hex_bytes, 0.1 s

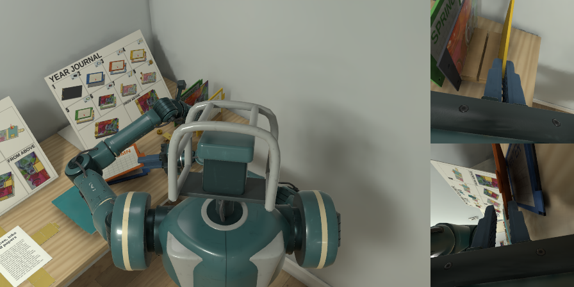R -236 1020 995, -99 15 0, 15 99 5, 17. L -56 950 1175, 45 58 68, 84 0 -55, 4. Base. Camera 1071, 0 68 73, 100 0 0

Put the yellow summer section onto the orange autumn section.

8008008007F78008007AB8807FF76C800800800FFF800800800
